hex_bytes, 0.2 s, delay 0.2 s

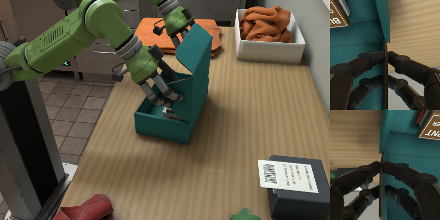R 20 466 630, 62 78 -9, 14 0 99, 0, tips 19 -10 146, 18 2 145, -18 5 145, -18 -8 145. L 98 468 844, 55 78 -30, 48 0 88, 0, tips 18 7 145, 18 -5 145, -18 -8 146, -18 5 146. Base. Camera 613, 0 63 78, 100 0 0

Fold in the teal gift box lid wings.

8698307EB8B26C68DAFFF80080080080080080080080080080080080086C7D27ED75A6CD71DFFF800800800800800800800800800800800800800800800
